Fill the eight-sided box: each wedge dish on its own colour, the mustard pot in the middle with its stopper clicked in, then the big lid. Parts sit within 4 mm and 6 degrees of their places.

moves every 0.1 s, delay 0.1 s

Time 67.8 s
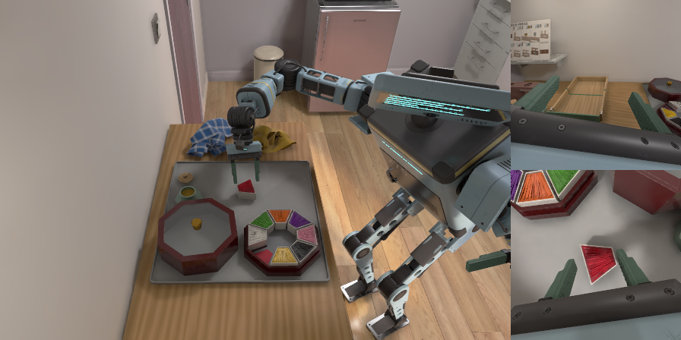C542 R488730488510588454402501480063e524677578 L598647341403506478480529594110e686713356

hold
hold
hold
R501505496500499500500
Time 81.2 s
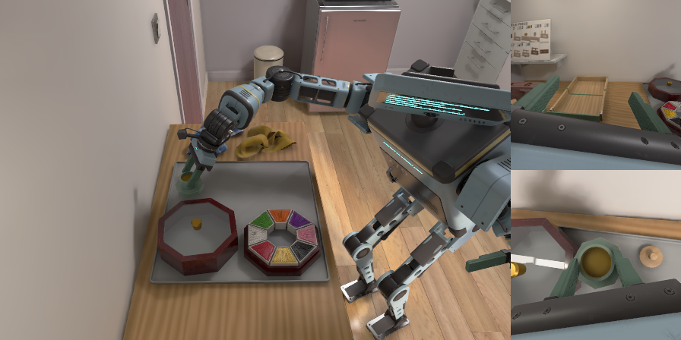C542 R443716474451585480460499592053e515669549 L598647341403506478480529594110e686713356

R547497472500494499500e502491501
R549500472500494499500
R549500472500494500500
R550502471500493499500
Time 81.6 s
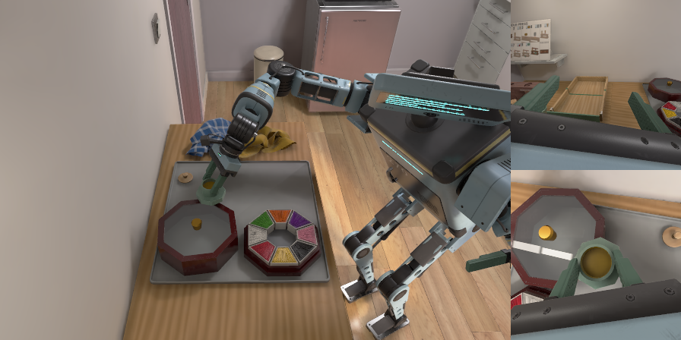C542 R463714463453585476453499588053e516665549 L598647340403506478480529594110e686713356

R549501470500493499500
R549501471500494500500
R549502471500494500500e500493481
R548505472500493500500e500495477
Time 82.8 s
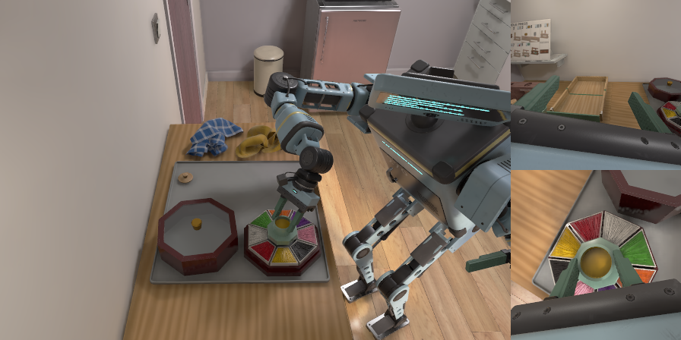C542 R517722433461585465433499574053e516664526 L598647341403506478480529594110e686713356

hold
R499502500
R500505500
R500509500
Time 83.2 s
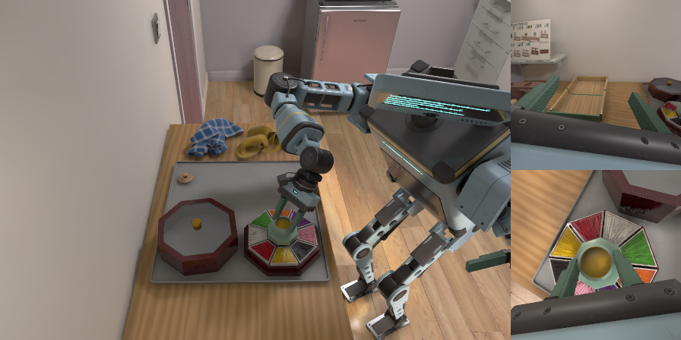C542 R517723433461585465433499574053e516664526 L598647341403506478480529594110e686713356

R500511500
R500512501
R500512501
R500511500e500502498
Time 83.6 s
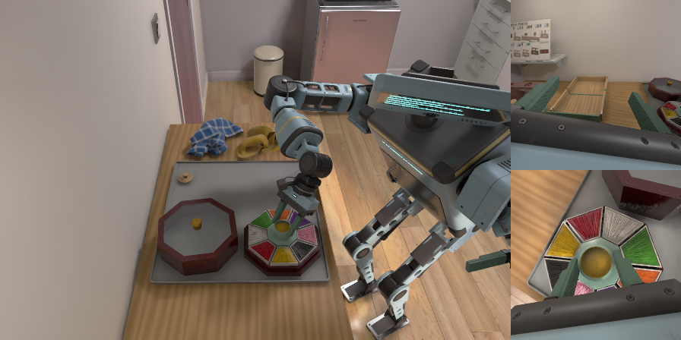C542 R517727434461585465433500574053e516667525 L598647340403506478480529594110e686713356

R500510500
R500507500
R500506500
R500503500
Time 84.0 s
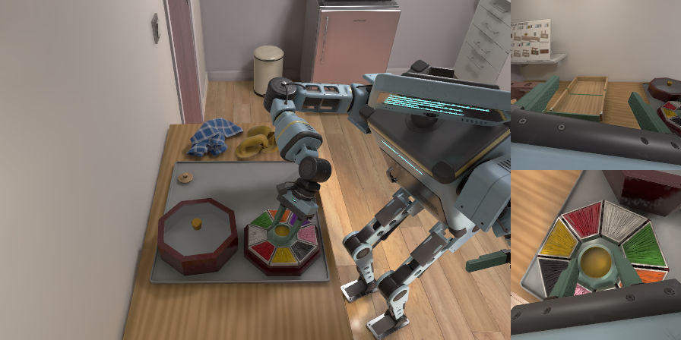C542 R517731434461585465433499574053e515668525 L598647340403506478480529594110e686713356

hold
hold
R500501500500500499515
hold
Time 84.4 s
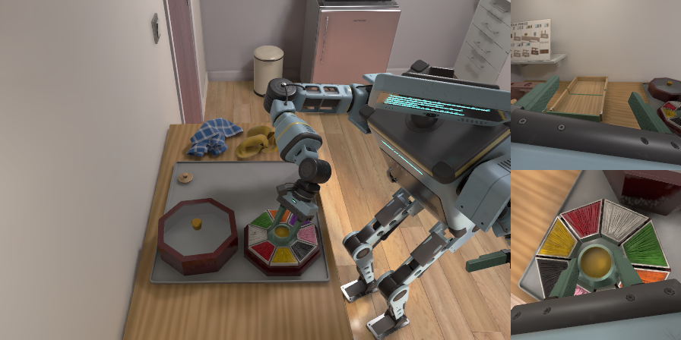C542 R517732434461585465433499574053e515669525 L598647341403506478480529594110e686713356

hold
hold
R500496500
R500490500
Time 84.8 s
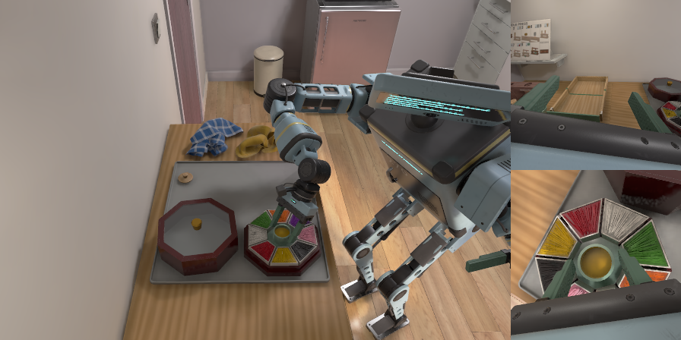C542 R517732434462585465433500574068e515669525 L598647340403506478480529594110e686713356

R497483504
R490479510500502500500
R479481519500504500500
R468490529500506500500e499496531
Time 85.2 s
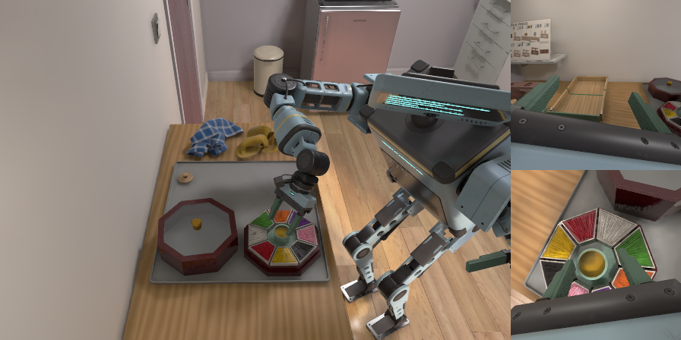C542 R514725436461585466434500575068e515666528 L598647340403506478480529594110e686713356

R460497537500507500464e500498535
R457500539500508500500
R457501539500508500500
R458504539500508500500
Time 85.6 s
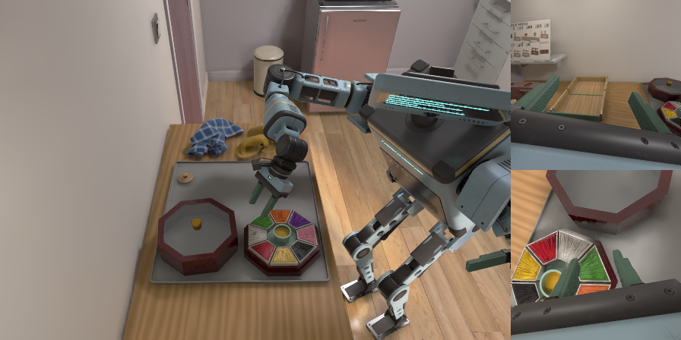C542 R497724451457585470443500582045e515665542 L598647341403506478480529594110e686713356

R457503540500509501500e504505529
R458504540500508501500e505504527
R458505539500508500500e505505524
R458506539500508500500e505505521
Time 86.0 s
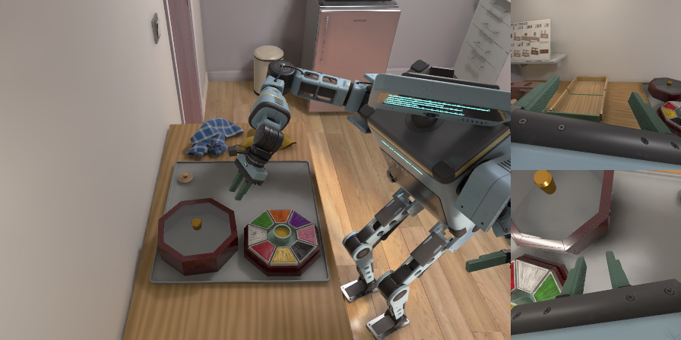C542 R478725468454585475453500588032e516668556 L598647341403506478480529594110e686713356

R458506539500508500500
R458507540500508500500
R458508539500508501500
R458509539501508501500
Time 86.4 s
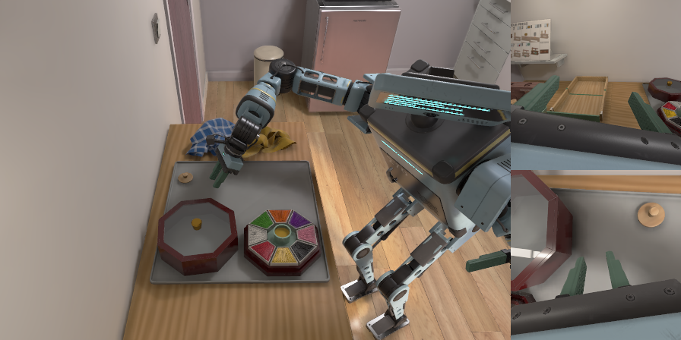C542 R459728484451585481464500593032e518671564 L598647341403506478480529594110e686713356

R459510538500508500500e500505503
R459511538500508500500e500504501
R465509533500507501500
R475507524500505501500
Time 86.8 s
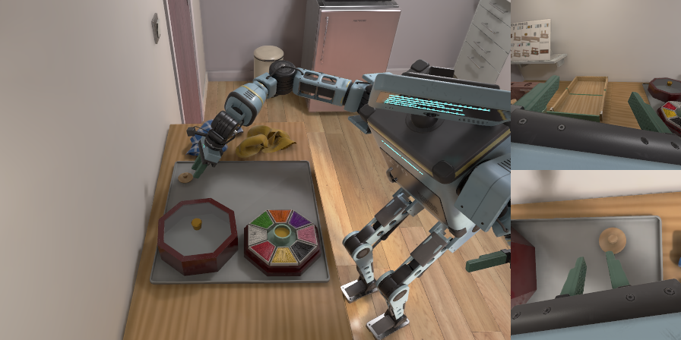C542 R441733501449585487475499597032e519673566 L598647341403506478480529594110e686713356

R486503513500503500500
R494501505
hold
hold
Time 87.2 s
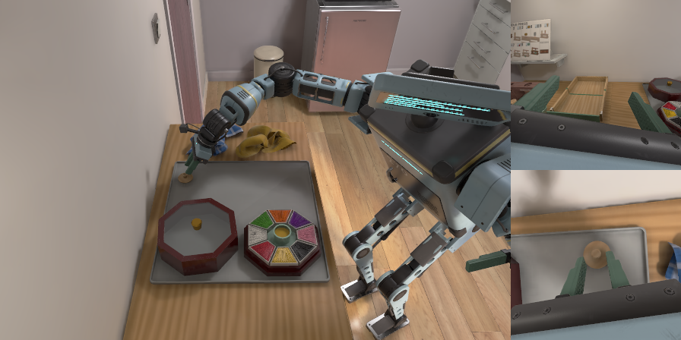C542 R436734506449585489478499598032e518675566 L598647340403506478480529594110e686713356

hold
R497505499
R494510499
R492514498
R491514498
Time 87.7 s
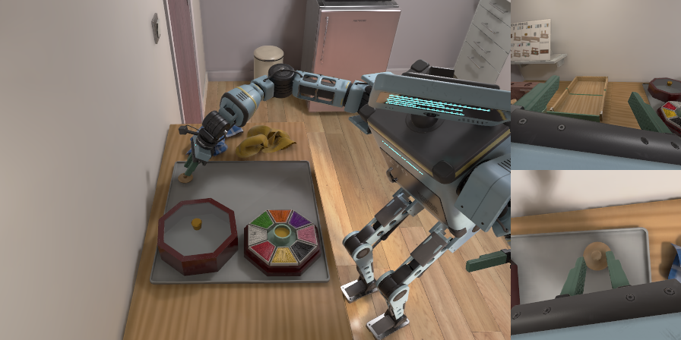C542 R435736505448585489478499598032e518676564 L598647341403506478480529594110e686713356

R492511498
R495507500
R498502500500500501500
hold
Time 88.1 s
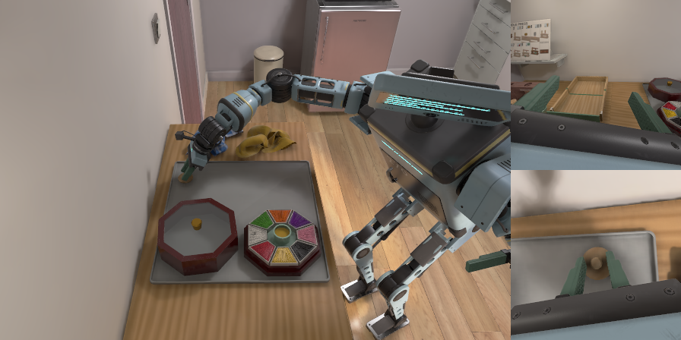C542 R432741505449585489478499598032e517679561 L598647340403506478480529594110e686713356

hold
R500500500500500500480
hold
hold
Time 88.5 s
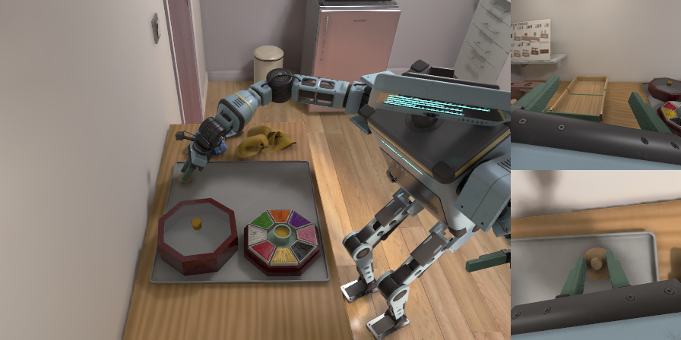C542 R432741505448585489478499598029e517679561 L598647341403506478480529594110e686713356

hold
hold
R500500500500500500494
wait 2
R501494499
R504488497500499500500
R513482489500497500500
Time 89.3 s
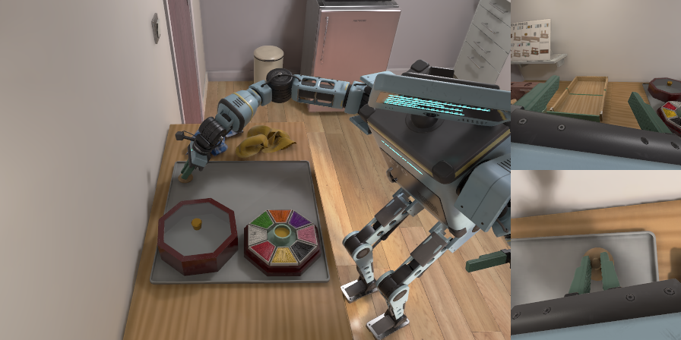C542 R432740505448585490478499598016e517679561 L598647341403506478480529594110e686713356

R524481480500494500500
R534482472500492500500e503487507
R540486467500490500500
R543488464500490499500
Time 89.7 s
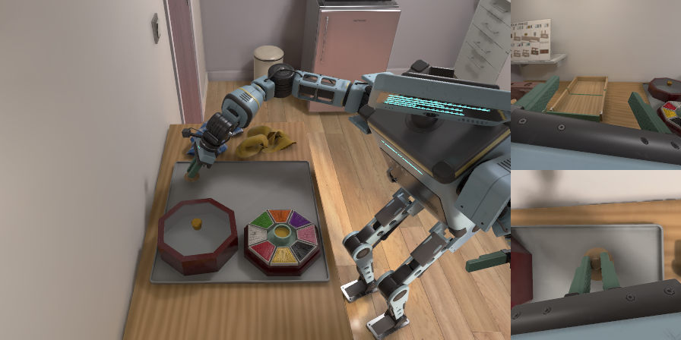C542 R441733497449585485471499596016e518674564 L598647341403506478480529594110e686713356

R543490464500490499500
R543489463500489500500
R543491464500489500500e499492493
R544491464500489499500e498490490
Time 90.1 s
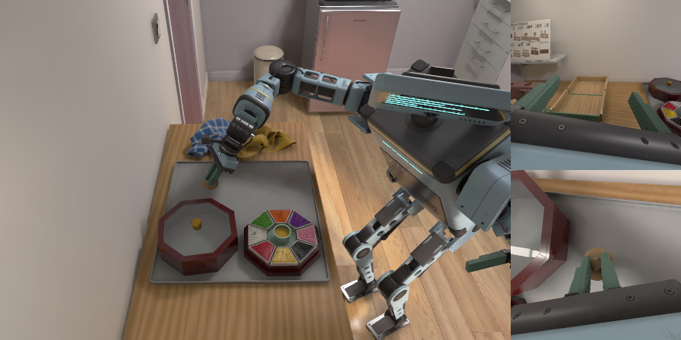C542 R460728482452585478457499590016e518672564 L598647340403506478480529594110e686713356

R544492464500490499500e497492487
R544493463500490500500e496493483
R543494464500489500500e496493481
R544494464500489500500e496493479
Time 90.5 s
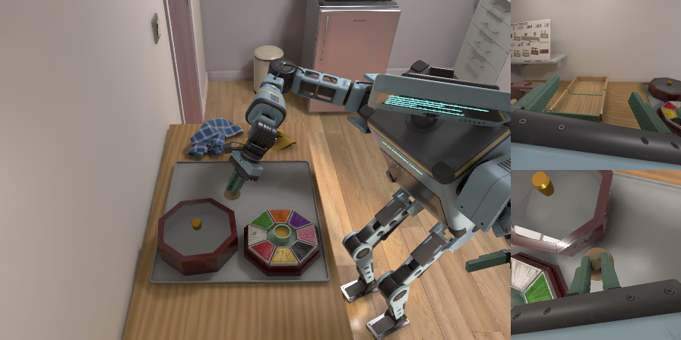C542 R479724467456585470443499582016e517668559 L598647341403506478480529594110e686713356

R544495464500489499500e496494476
R544495464500489500500e496495474
R544497464500489500500e497494472
R544498464500490500500e498494468
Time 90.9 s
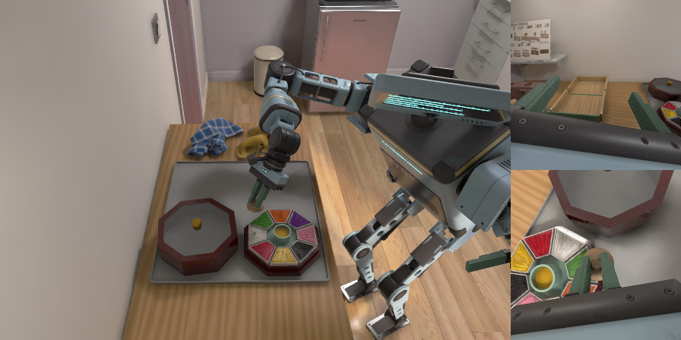C542 R496722453461585464432500573016e515665548 L598647341403506477480529594110e686713356

R541499466500490499500e499496469
R533498473499492499500
R522500483499495500500
R511500492500497500500
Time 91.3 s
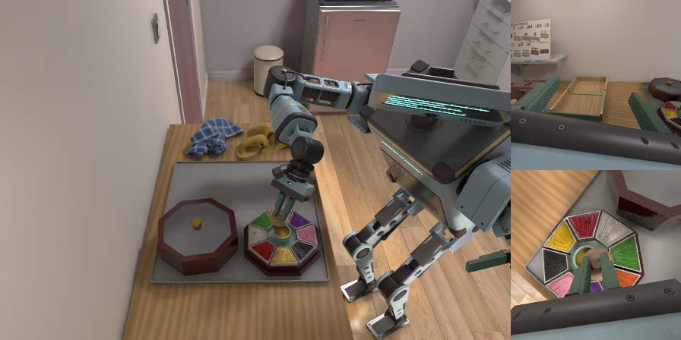C542 R516721438468585458421500562016e515663535 L598647340403506477480529594110e686713356

hold
hold
hold
R495504494
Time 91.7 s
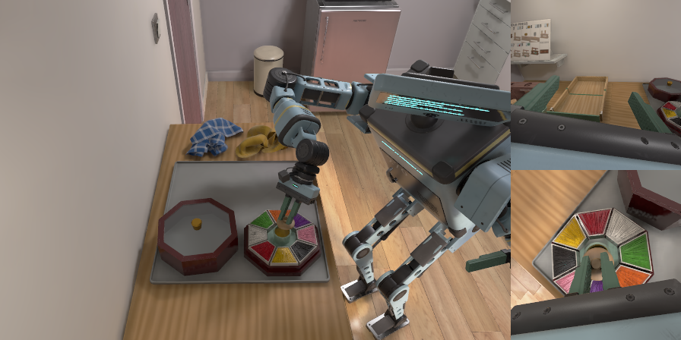C542 R519721436469585458420500559016e515663533 L598647341403506478480529594110e686713356

R492507489
R494509491
R497507497
R499506500
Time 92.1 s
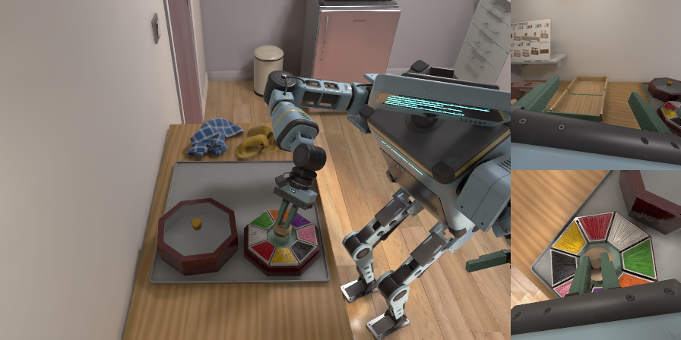C542 R517723433469585458420500559016e515665530 L598647340403506477480529594110e686713356

R500505500
R500505500
R501506500
R500508500
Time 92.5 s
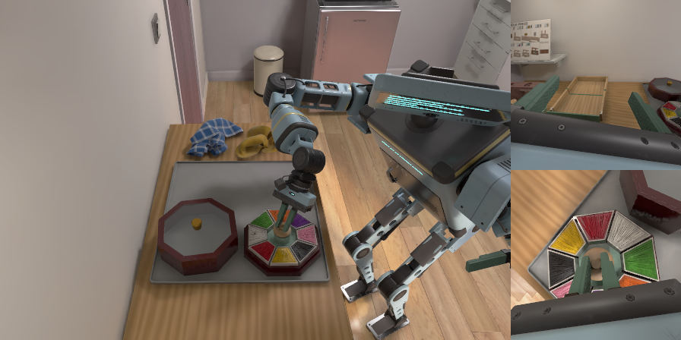C542 R516726433469585458420500559016e515667530 L598647341403506478480529594110e686713356

R500510500
R500515500
R500518500
R500518501
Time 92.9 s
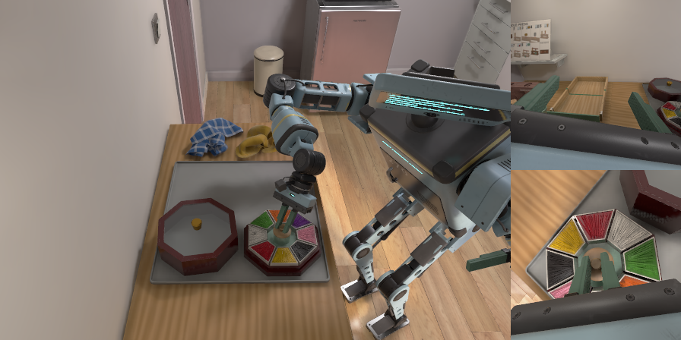C542 R516727433468584456420500560016e515668530 L599647341403506478480529594110e686713356

Re499503497
hold
hold
R500509500
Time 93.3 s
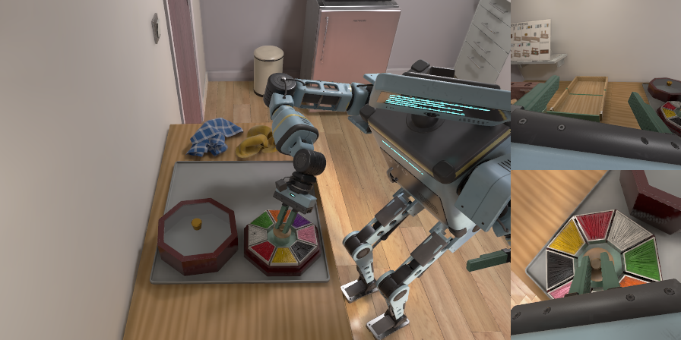C542 R516727433467583456420500560016e515667531 L599647341403506478480529594110e686713356

R500501500
R500497500
R500495500
R500495500
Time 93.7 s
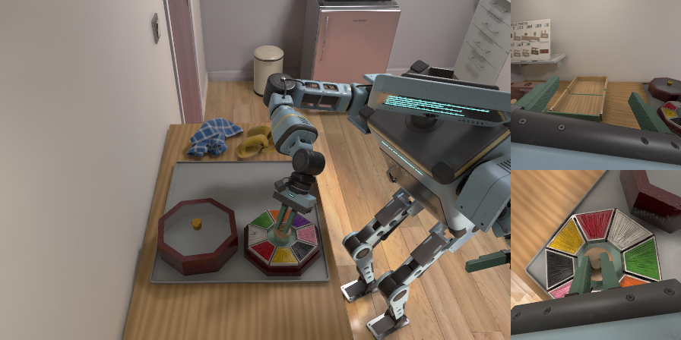C542 R516727433469585458420500559016e515667530 L598647340403506478480529594110e686713356

hold
R500499500
hold
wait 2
R500503500
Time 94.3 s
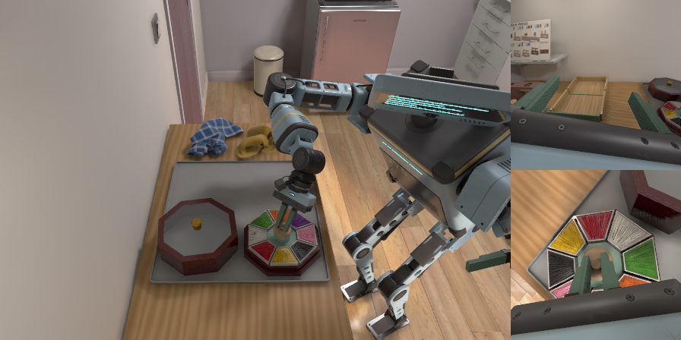C542 R516726433469585458420500559016e515666530 L598647341403506478480529594110e686713356

R500505500500500500516
R500504500
hold
hold
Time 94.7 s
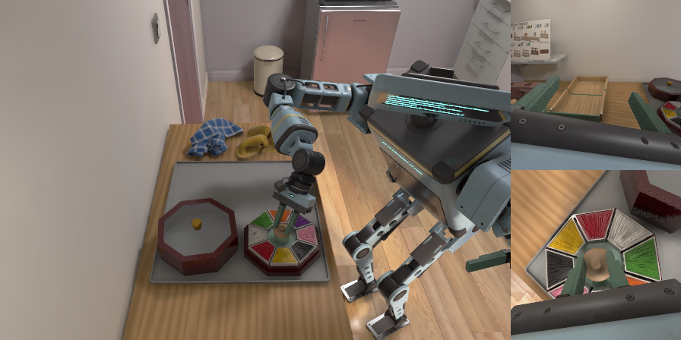C542 R516727433469585458420500559032e515667530 L598647341403506478480529594110e686713356

R500499500
R500493500
R498486500
R490480501500502500500
R479477502500503500500
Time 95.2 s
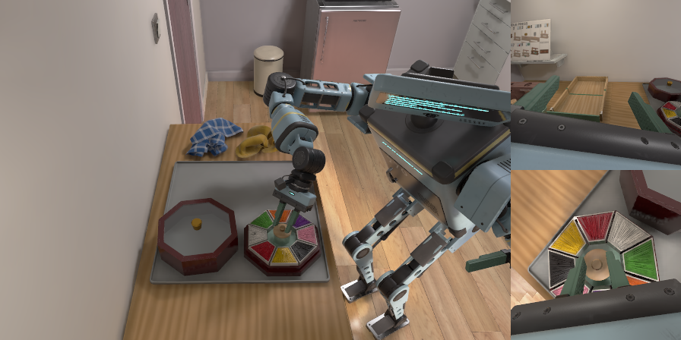C542 R516724433469585458420500560032e515666530 L598647340403506478480529594110e686713356

R463480503500505500500e501492507
R450486505500507500516e501494506
R443492505500508500500
R442497505500508501500
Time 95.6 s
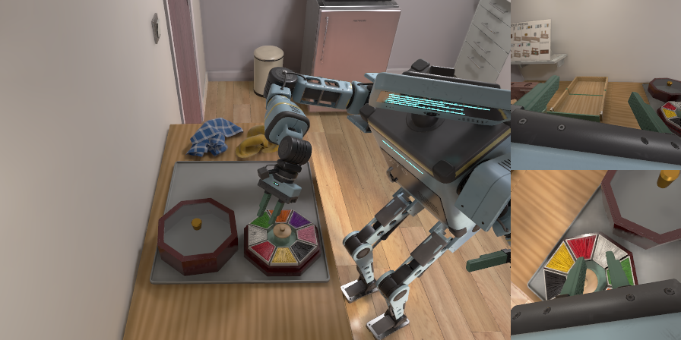C542 R501716434466585460424500565032e516662533 L598647341403506478480529594110e686713356

R443497505499508501500
R443501505500508501500
R443504505500509501500
R446506504500508501500
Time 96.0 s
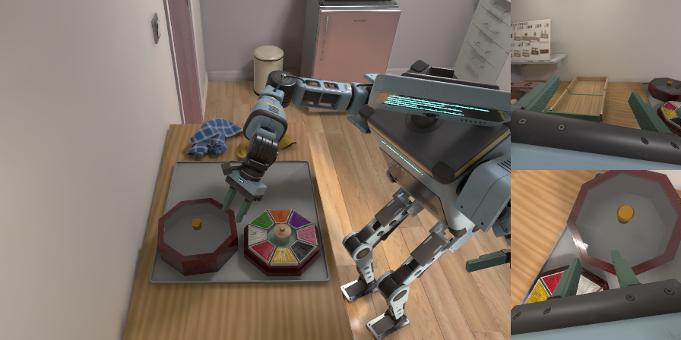C542 R476715435460585464433500574048e515665530 L598647341403506477480529594110e686713356

R458506504499506501500
R472504502499504500500
R486502501
R495501500500501501500
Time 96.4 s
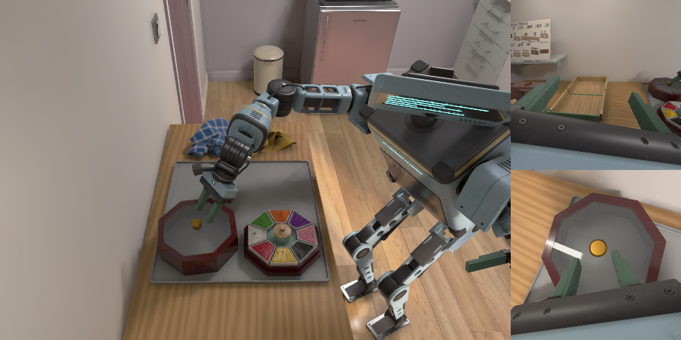C542 R459718437457584468439499579048e515669524 L598647340403506477480529594110e686713356

hold
hold
R498504498
R495510496
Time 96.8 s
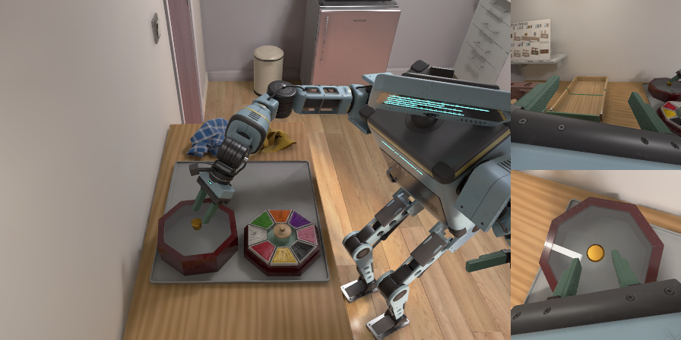C542 R457718437456584468440499580048e515670523 L598647341403506478480529594110e686713356

R493515494
R492515494
R494512495
R496507497
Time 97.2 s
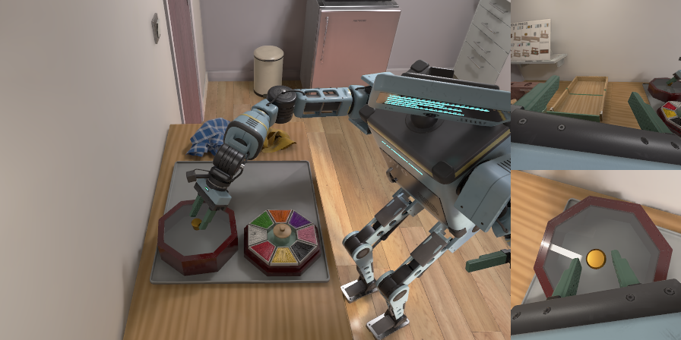C542 R454723435456584468440499580048e516673520 L598647340403506478480529594110e686713356

hold
hold
R500500500500500500475
hold
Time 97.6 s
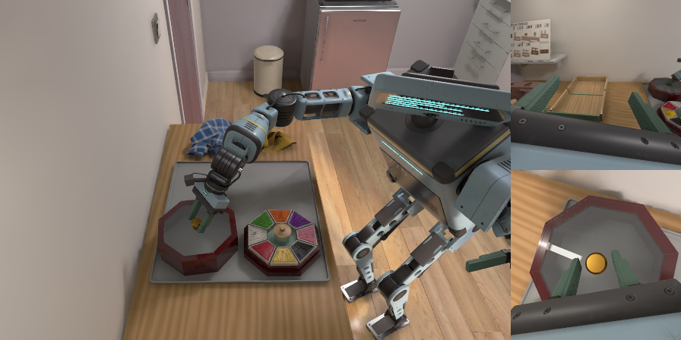C542 R453725434456584468440499580048e516674518 L598647341403506478480529594110e686713356

hold
hold
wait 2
R500493500
R501485500500500500490
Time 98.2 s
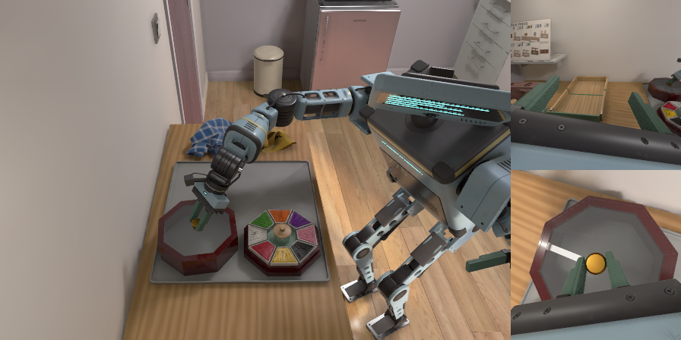C542 R453725434456584468440499580031e516674518 L598647341403506478480529594110e686713356

R504473500500499500500
R511467500500497500500e501480507
R523467499500493500500e501479516
R534471498500490501500e500481522
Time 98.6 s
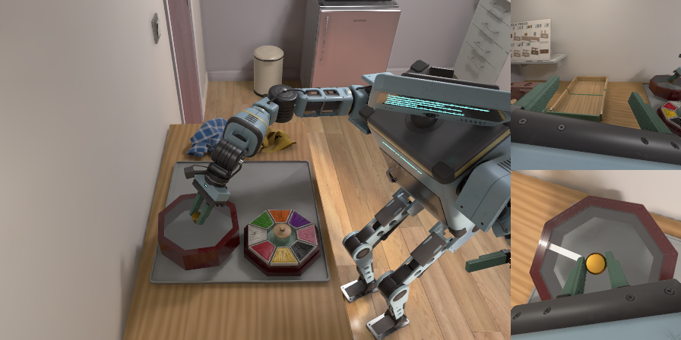C542 R455716434457584468439499579031e516669519 L598647340403506478480529594110e686713356

R543477498500488500500
R547478498499486500500
R550482498500485500500
R551487498500485500500
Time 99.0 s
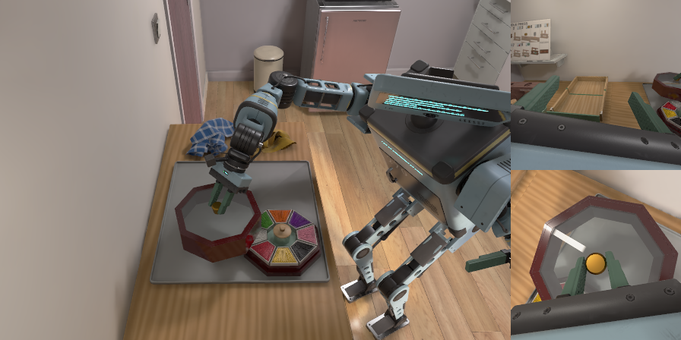C542 R469706433462584462428499569031e516663529 L598647340403506478480529594110e686713356

R552493497500485500500
R553496497500485500500
R554498497500484500500e501495509
R553499498499485499500e501496508
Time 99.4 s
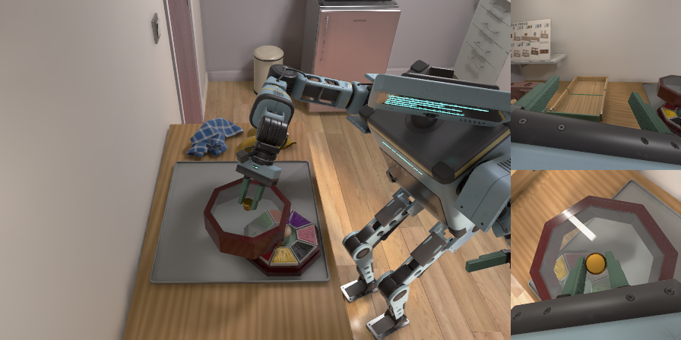C542 R494702433473584453413499549031e516661535 L598647340403506478480529594110e686713356

R547503498499487499500e500500505
R538509499500489500500e499504503
R524515499500492500500e499505500
R512521500
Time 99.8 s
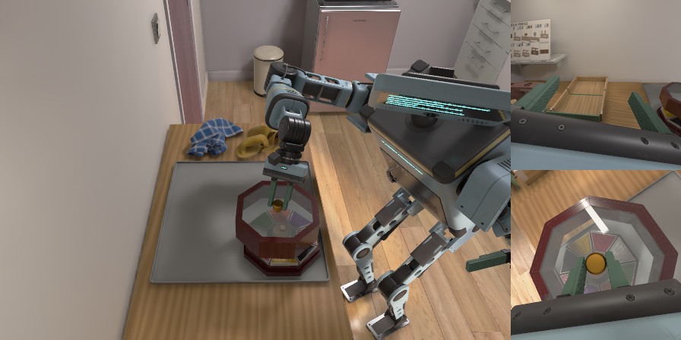C542 R514703432483584448405500531031e516660538 L598647341403506478480529594110e686713356

R504519500
R501514500
R500507500
hold
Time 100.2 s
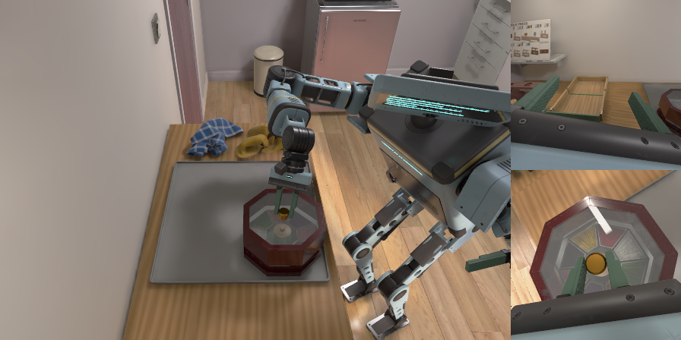C542 R517711432485584448404500528031e515664538 L598647341403506478480529594110e686713356

hold
hold
R500502501
R500506501
R500508501500499500500
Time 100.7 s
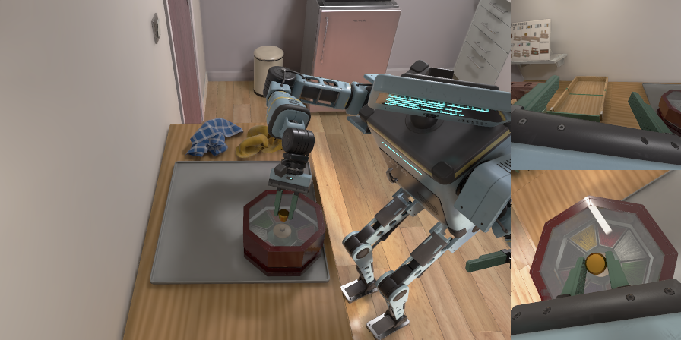C542 R517712432485584448404500528031e515664538 L598647340403506478480529594110e686713356

R501507500
R501506500
R501506500
R500506500
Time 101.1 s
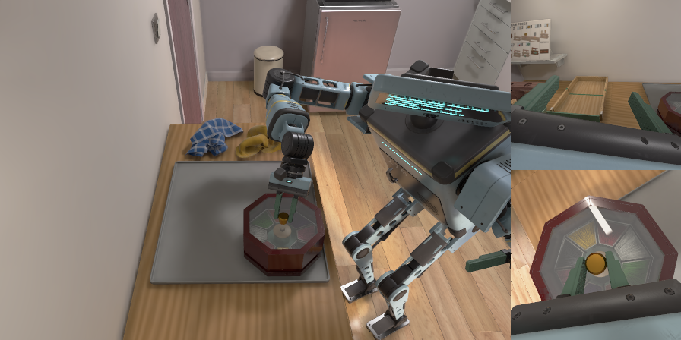C542 R517716433485584448404500528031e515666538 L598647340403506478480529594110e686713356

R500506501
R500505501
R500504500
R500502500
